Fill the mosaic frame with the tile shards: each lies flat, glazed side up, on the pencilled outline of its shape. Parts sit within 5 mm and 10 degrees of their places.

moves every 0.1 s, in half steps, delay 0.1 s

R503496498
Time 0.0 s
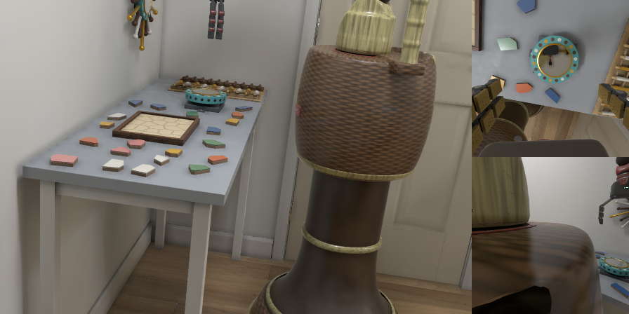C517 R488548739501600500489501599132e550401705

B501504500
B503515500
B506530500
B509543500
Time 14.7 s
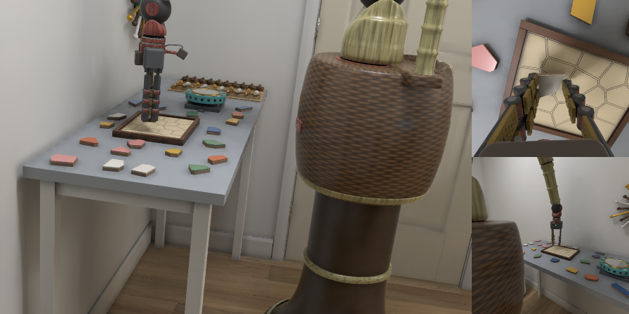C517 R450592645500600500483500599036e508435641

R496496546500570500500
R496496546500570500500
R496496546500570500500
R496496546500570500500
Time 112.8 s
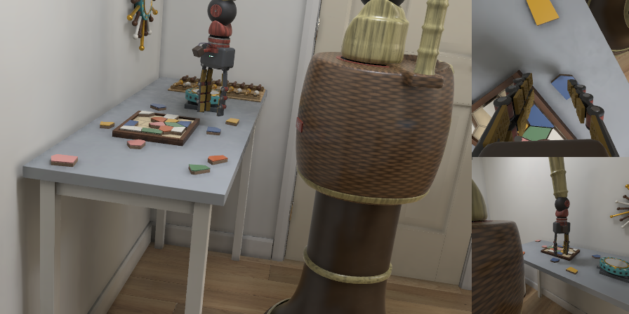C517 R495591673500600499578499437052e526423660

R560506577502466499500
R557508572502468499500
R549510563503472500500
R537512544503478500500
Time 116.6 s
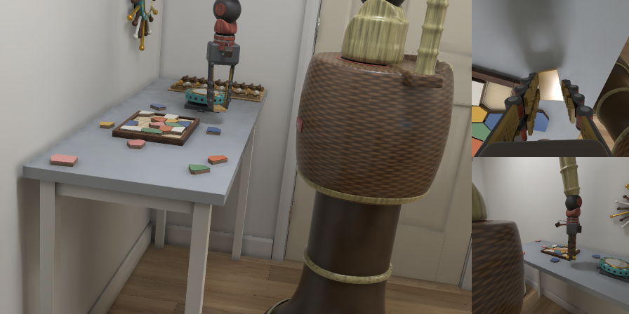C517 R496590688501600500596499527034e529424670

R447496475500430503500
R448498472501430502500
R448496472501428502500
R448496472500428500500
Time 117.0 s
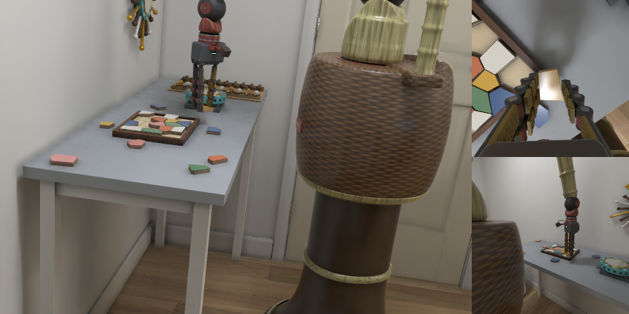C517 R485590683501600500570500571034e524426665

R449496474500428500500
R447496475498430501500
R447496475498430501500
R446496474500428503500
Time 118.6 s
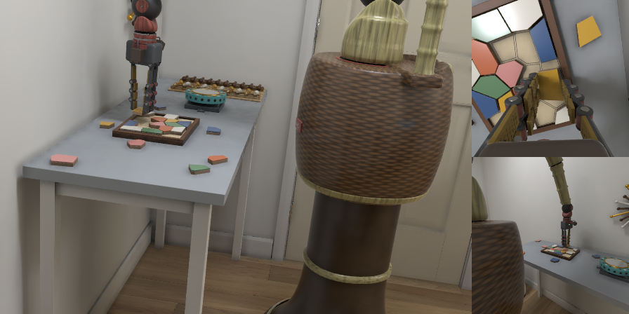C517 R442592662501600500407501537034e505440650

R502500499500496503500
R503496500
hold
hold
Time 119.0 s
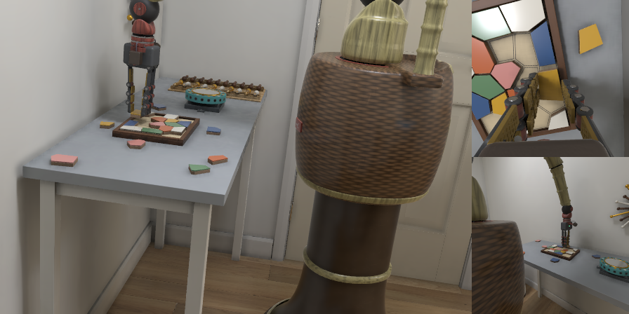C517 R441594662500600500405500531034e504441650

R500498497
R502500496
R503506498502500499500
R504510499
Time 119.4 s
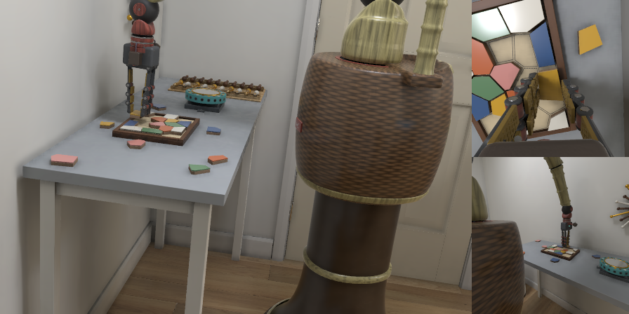C517 R440594662500600500405500531034e504441650

R502514499
R502512499
R502508499
R502502499500500500506
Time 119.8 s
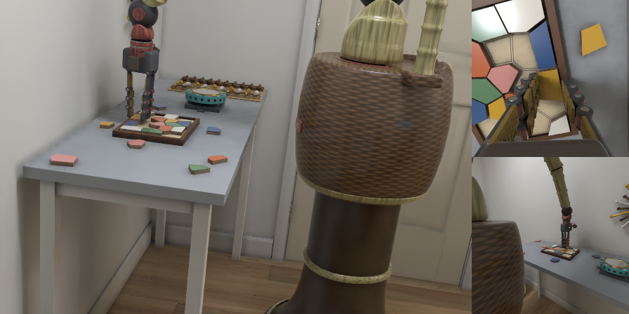C517 R440598662501600501405501531034e502444650

hold
hold
hold
hold
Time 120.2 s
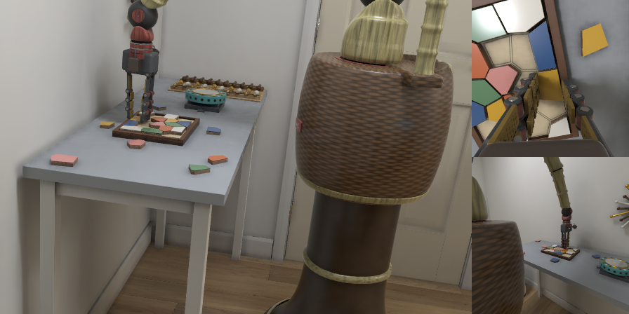C517 R440598661501600500405501531035e502445650

hold
R503496500
R503484500
R503470498500500500516
R502464483
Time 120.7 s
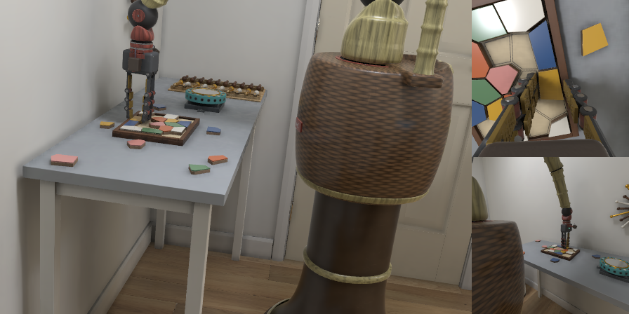C517 R441598662501600500405501531040e502444650

R506470465500498500500
R509480440500494500500
R510486416500492500500
R512490402500492500500
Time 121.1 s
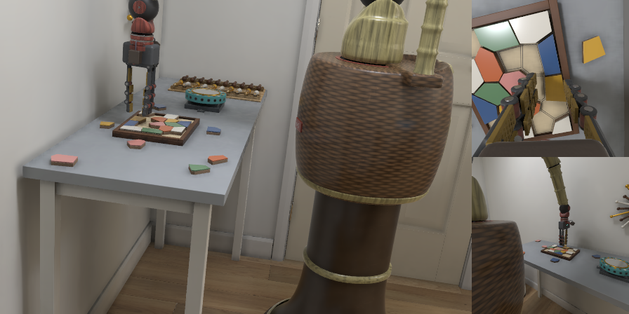C517 R441592655501600500404501529043e504439646

R513492393500492500500
R513494393498492501500
R514498395498492501500
R513502403498492501500
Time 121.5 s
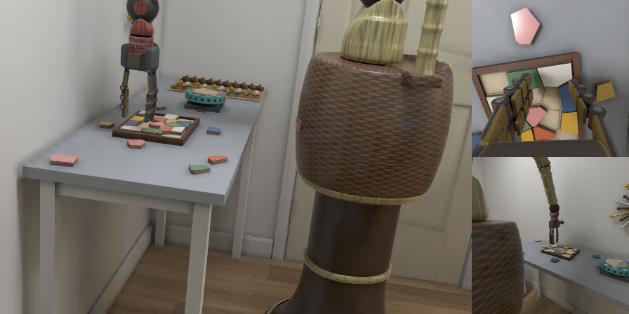C517 R444591634500600501403500524056e505437633

R511508413499492498500
R508514435499494498500
R506520459
R505514483
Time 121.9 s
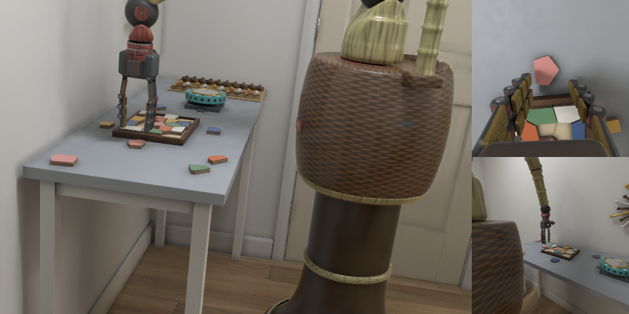C517 R446593616501600501402500518056e506438622

hold
hold
hold
hold
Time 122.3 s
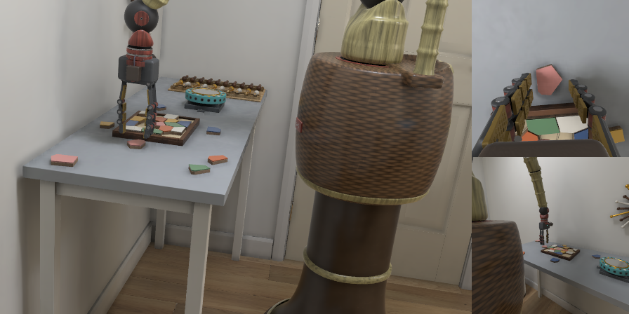C517 R446595613501600501402500518056e505439621

hold
R501506502498498501500
R501516502
R504522502
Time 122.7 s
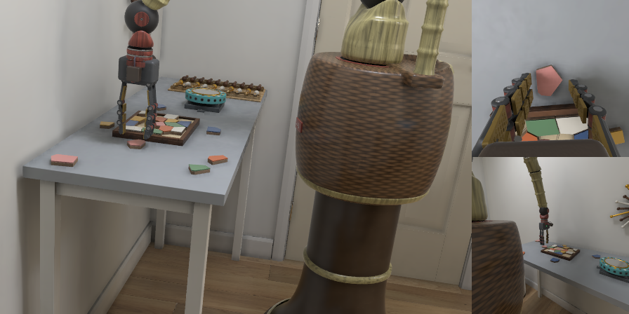C517 R446597613500600500402500517056e505440621

R501520502
R501514502
R501508502500500500485
R501502502
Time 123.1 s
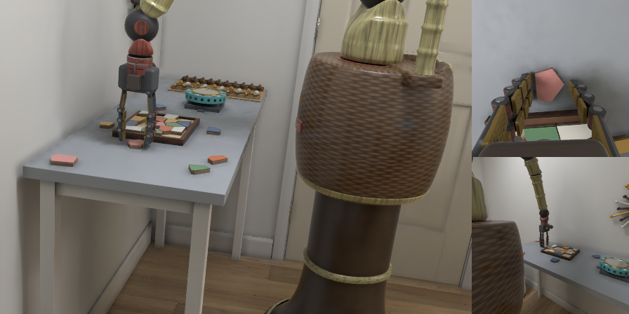C517 R446601613500600500402500517056e503443621

hold
hold
hold
hold
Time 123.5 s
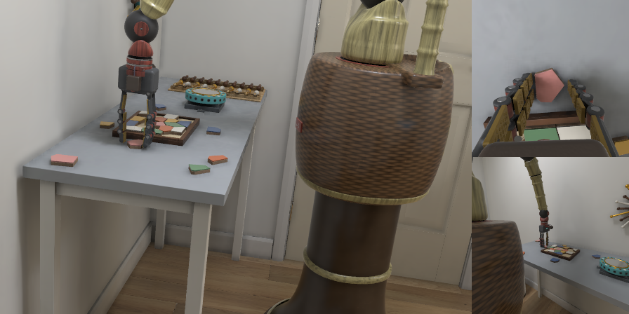C517 R446601613500600500402500517050e503444621

hold
hold
R501492502
R501474502500500500497
R501456504500502500500
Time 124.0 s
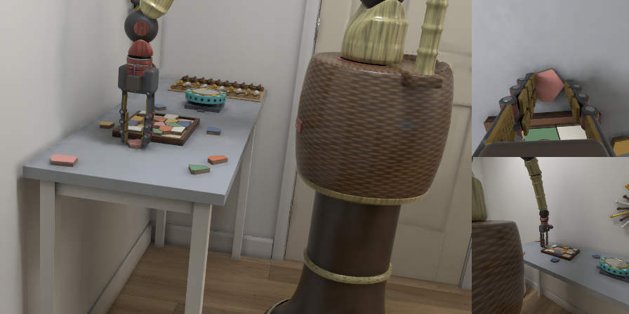C517 R446601613500600500402500517043e503444621

R503446513500510500500
R503450526500520500500
R500464546500536500500
R500480561500550500500
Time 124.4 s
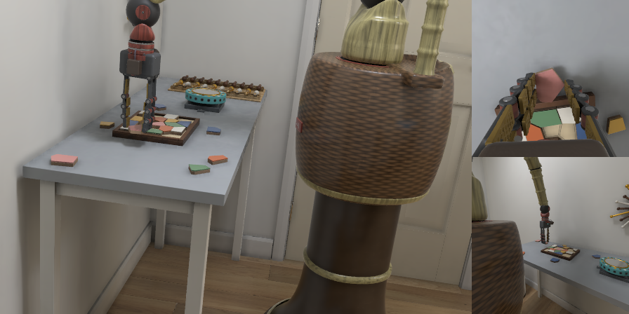C517 R446591617500600501404500527043e506437623

R501494573499560498500
R499498577500566500500
R499498580500568500500
R502498580500568500500
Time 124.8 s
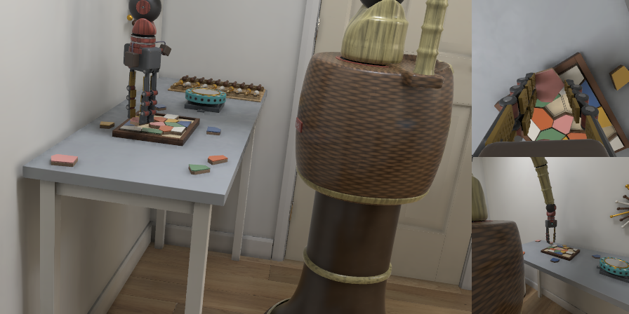C517 R445590631501600500425500566043e507435631

R502496580500568500500
R500496578500566500500
R500496578502566499500
R502498577502568499500
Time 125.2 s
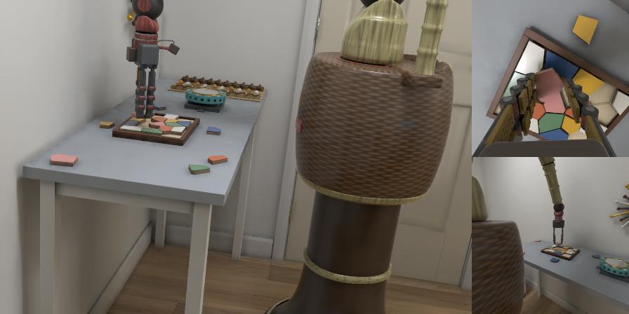C517 R445590648501600499465501594043e507436641

R502496577503568500500
R499496577501566502500
R500498571501560502500
R501504563500554500500
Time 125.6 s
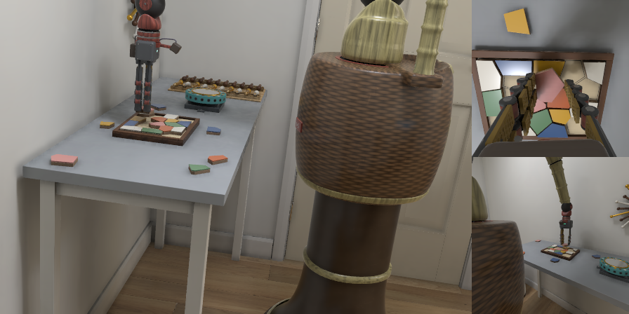C517 R445590664501600500513500599043e507437650

R502512544502540499500
R502518529502526499500
R501512512501512502500
R502502503501504502500
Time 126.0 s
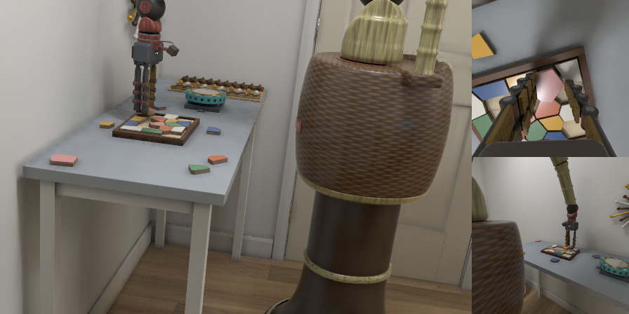C517 R444594673502600500538500592043e506441656

hold
hold
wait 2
R502496496
hold
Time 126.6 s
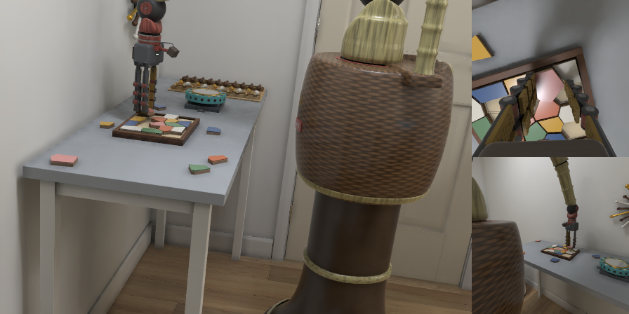C517 R445594673501600500539500592043e506441657

R502496496
hold
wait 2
R502498499
R503500498500502500500
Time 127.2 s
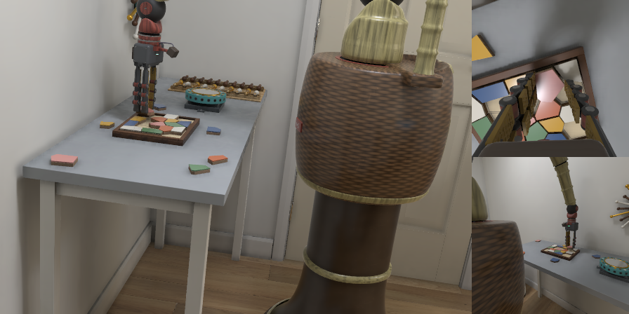C517 R444594673501600500539500592043e506441657

R503506498
R502508499
R502510499
R502508499498500501506
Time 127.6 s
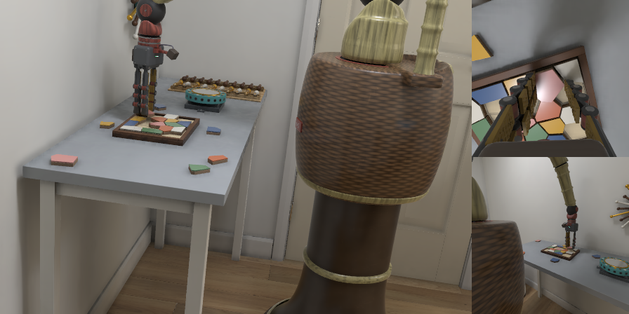C517 R445596673501600500539500592043e505442657

R502504499
hold
hold
hold
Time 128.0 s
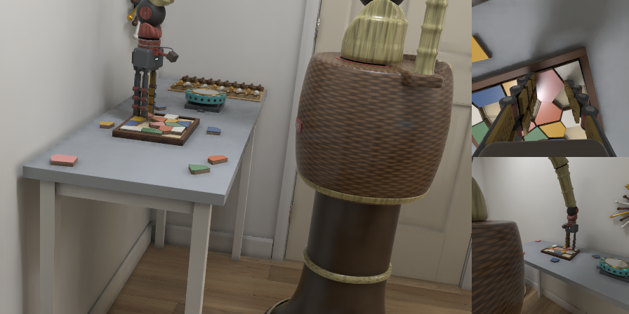C517 R444597673501600499539500592045e505443657

hold
R503496498
R503488498
R506478498500500500511
R515472496500496500500
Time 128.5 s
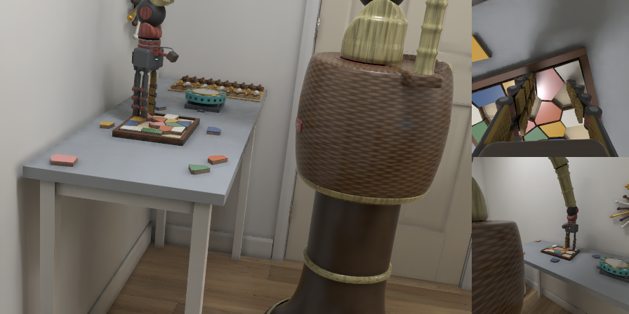C517 R445597673501600499539500592049e505443657

R531472494500494500500
R554478488500490500500
R572484485500486500500
R588490482502482499500
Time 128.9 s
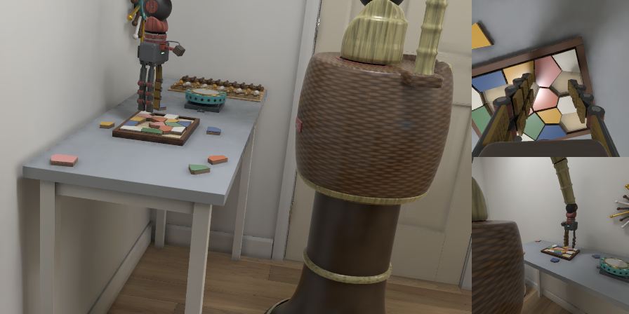C517 R450592672501600499535501594057e509437656

R592490481502482499500
R596494480500482500500
R596496480500482500500
R595500482500480500500
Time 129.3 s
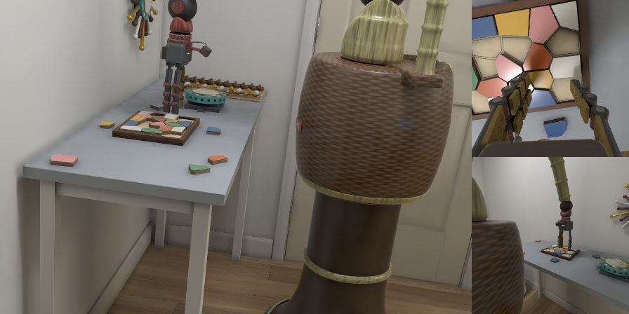C517 R469591668500600500523500597060e517429655

R592502481500480500500
R588506482500482497500
R577510485500486497500
R557516488499490498500
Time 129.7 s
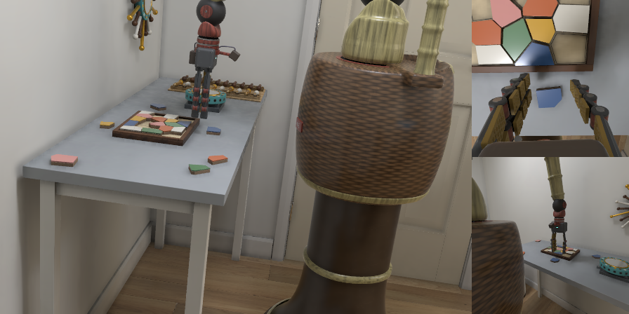C517 R488592665500600500509500600060e524425654

R539518492500494500500
R519510495500496500500
R509502498
hold
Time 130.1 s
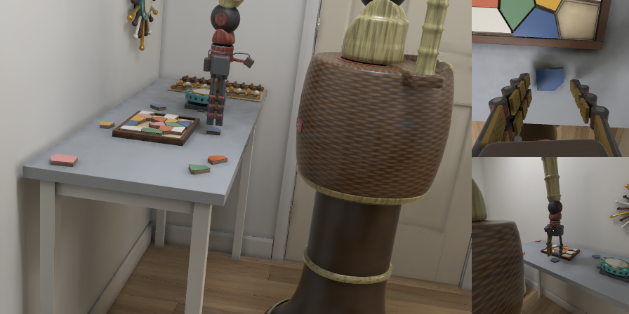C517 R497595663500600500504500600060e524425655

hold
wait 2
R502508499
R502518499
R502522499
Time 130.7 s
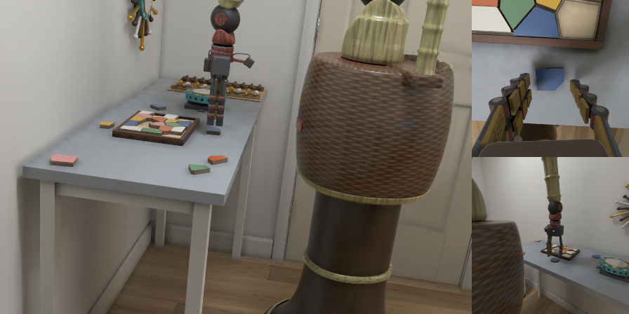C517 R497596663500600500504500600060e524426655

R500518500
R502514499
R502508499500500500485
R502502499
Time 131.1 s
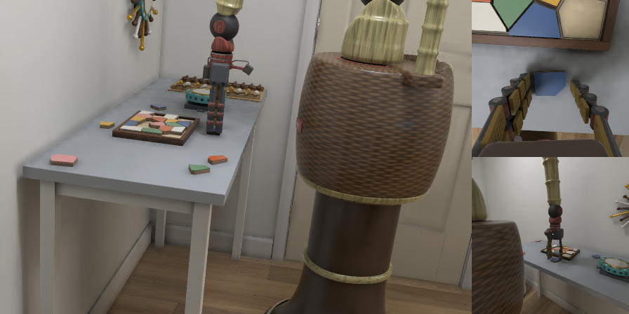C517 R497601663501600499504500600060e521430656

hold
hold
hold
hold
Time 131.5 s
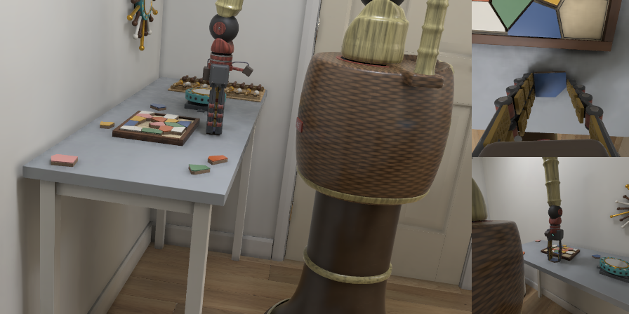C517 R497601663501600499504500600048e521431656

R502494499
R502476499500500500497
R502458499
R495448494501492502500
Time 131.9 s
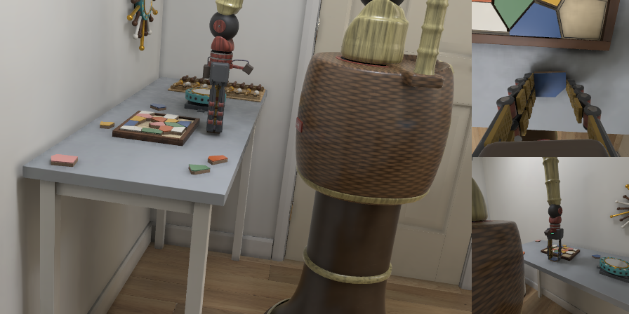C517 R497599663501600499504501600047e522429656

R489454486500480500500
R478466472500464500500
R466480463500452500500
R460490458500442500500
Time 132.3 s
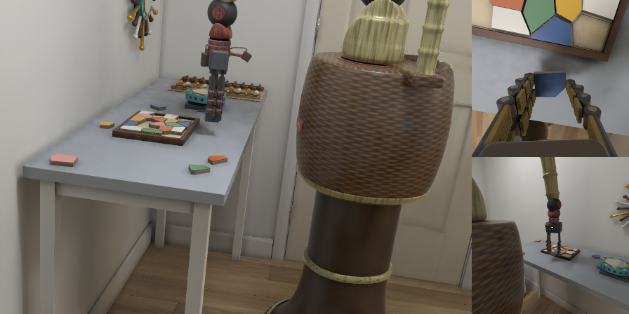C517 R493591659500600500485500599047e526423652

R460496455500438500500
R459496454500436500500
R459496454500436500500
R459496454498436501500
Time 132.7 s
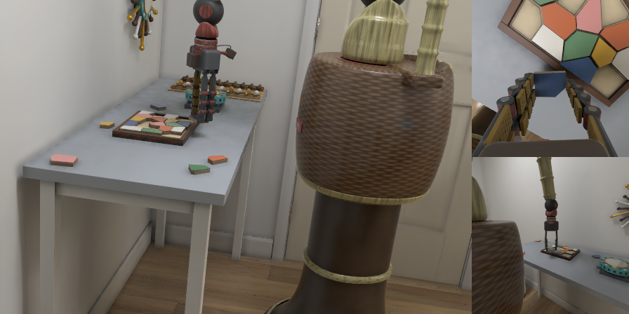C517 R484590650501600500443500582047e522423645

R459496454498436501500
R459498454498436501500
R460498455500438500500
R461502460500442503500
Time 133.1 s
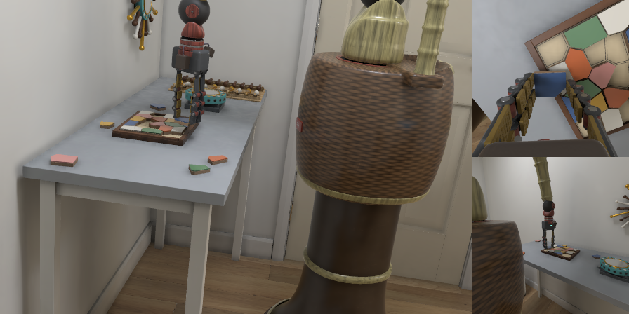C517 R475590640501600500412501548047e519425638

R466506463500448503500
R476512473498462501500
R486514483500476500500
R495510494500488500500
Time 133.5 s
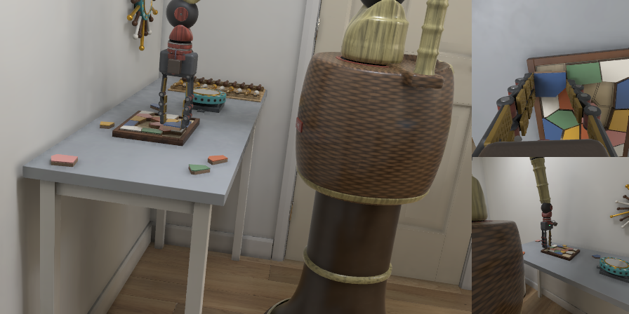C517 R469593633501600500401501517047e515429633

hold
R501498502498500501500
R501496502
hold
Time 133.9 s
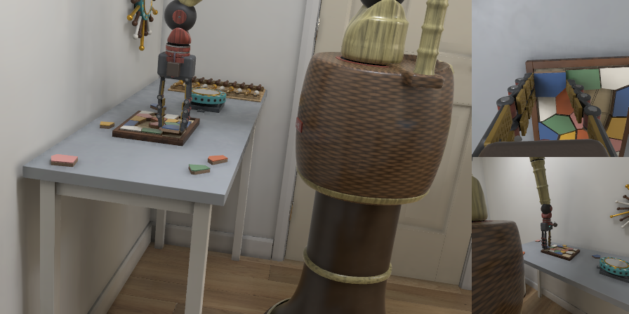C517 R468594632500600500401500513047e514430633

hold
hold
R502496503
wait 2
R501498502
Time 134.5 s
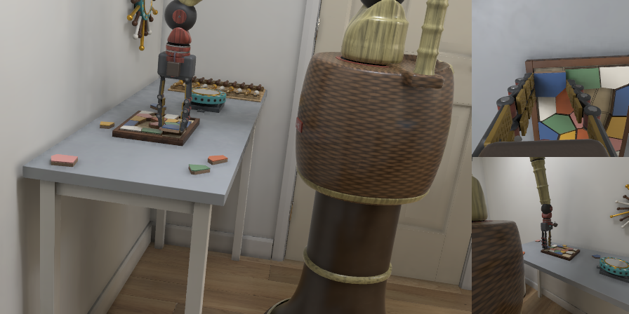C517 R468594633500600500401500514047e514430633

hold
hold
R501498502
R504500502500498500500
R504506502
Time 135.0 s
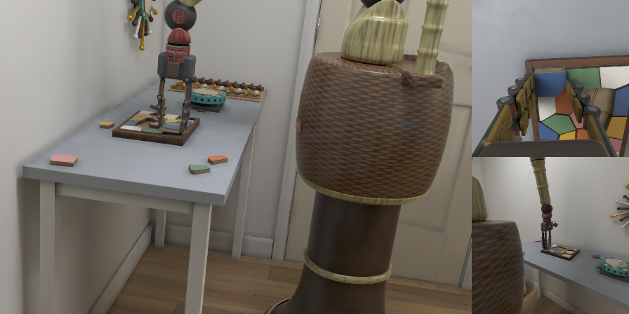C517 R468594633500600500401500514047e514430633

R501510502
R501512502
R501510502500500500506
hold
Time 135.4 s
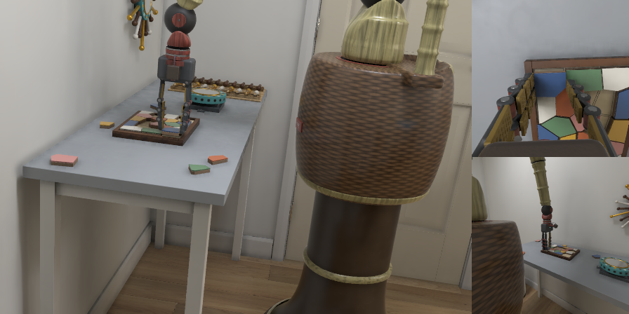C517 R468596633501600500401501513047e512432633

hold
hold
hold
R502488499
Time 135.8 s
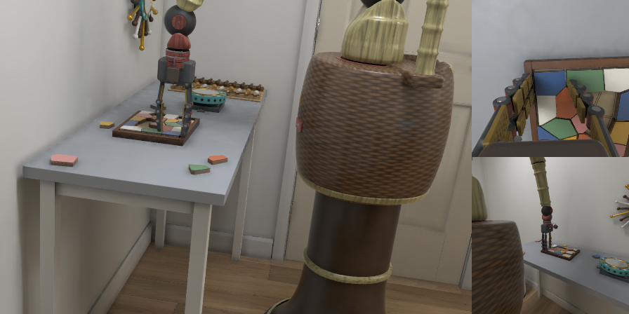C517 R468597633501600500401501513053e512433633

R503478498500502500492
R508474491500506500500
R518476481500510500500
R531480465500518500500
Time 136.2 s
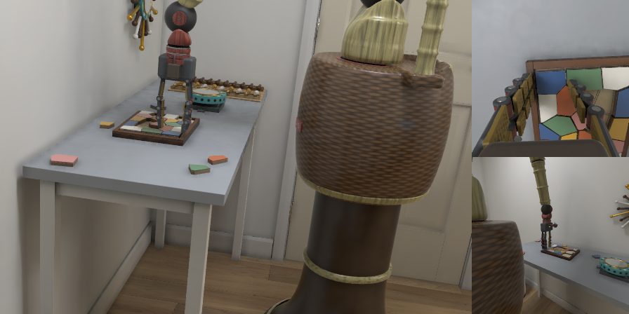C517 R469594632501600500401501515053e514430632

R543486451500526500500
R549492439500532500500
R552496434500534500500
R555500434499534498500
